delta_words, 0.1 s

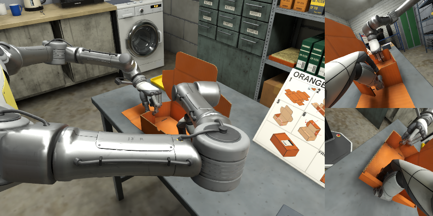R 90 636 711, 21 94 -25, -60 33 73, 14, tips 16 35 134, 25 65 135, 7 65 135, -11 44 66. L -56 616 889, 15 86 -49, -71 44 55, 0, tips 19 -45 122, 19 -62 125, 7 -48 68, -11 -47 60. Base. Camera 667, -1 55 84, 100 3 0

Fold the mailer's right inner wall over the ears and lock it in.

R down 1 tipaway 0 close 14t503528489i498487495m499487494r500501497 L left 1 down 3 near 1 tipaway 0t497484495i506526479m500500500r500501500 B500500500
